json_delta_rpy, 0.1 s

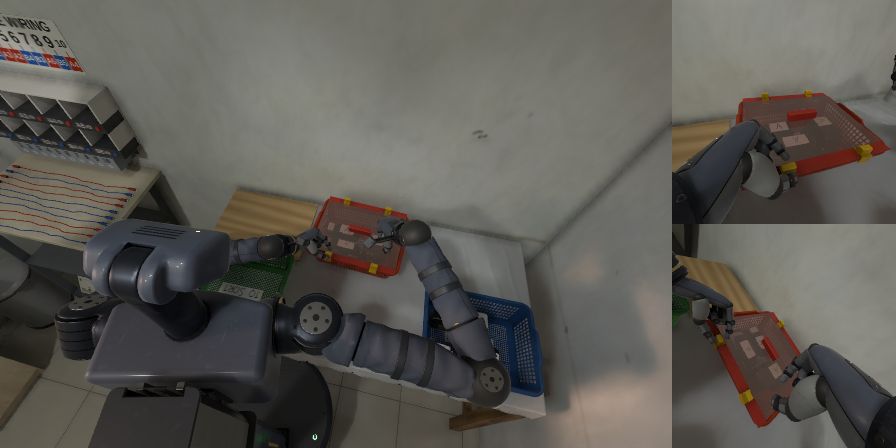R 359 -410 992, 0 0 -100, 98 21 0, 10, tips 15 29 125, 15 64 126, 6 44 74, -10 40 66, -21 39 60. L 412 -244 870, -14 -64 -76, -96 27 -5, 11, tips 16 -27 125, 16 -61 126, 6 -45 64, -10 -43 57, -22 -41 51. Base. Camera -150 -250 1780, 60 -2 -80, -1 -100 2

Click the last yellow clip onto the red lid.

{"right": {"grip": 0.10}, "left": {"position": {"x": 0.5, "y": 0.9, "z": 15.4}, "rotation": {"roll": 0.5, "pitch": -0.1, "yaw": 0.0}, "grip": 0.35, "thumb": {"thumb_x": -0.2, "thumb_y": -2.9, "thumb_z": 0.9}, "index": {"index_x": -0.3, "index_y": -1.0, "index_z": 0.8}, "middle": {"middle_x": 0.0, "middle_y": 0.4, "middle_z": 4.1}, "ring": {"ring_x": 0.1, "ring_y": 1.6, "ring_z": 4.9}, "little": {"little_x": 1.0, "little_y": 1.6, "little_z": 3.8}}}
